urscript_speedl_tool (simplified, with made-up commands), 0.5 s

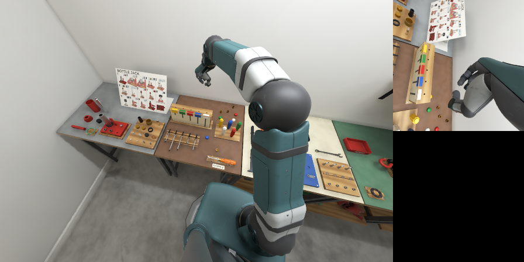R 47 463 590, 29 96 -1, -58 19 79, 7, tips 18 32 107, 18 63 108, 6 43 74. Base. Head 25 58. Camera 859, 0 84 54, 100 0 0

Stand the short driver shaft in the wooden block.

speedl(in_tool([0.169, 0.132, 0.094, -0.02, -0.16, -0.42]), a=5)
rq_move(236)
set_thumb([0.000, 0.000, 0.000])
set_index([0.000, 0.000, 0.000])
set_middle([0.000, 0.000, 0.000])
set_base([0.000, 0.000, 0.000])
set_head([0.00, 0.00])
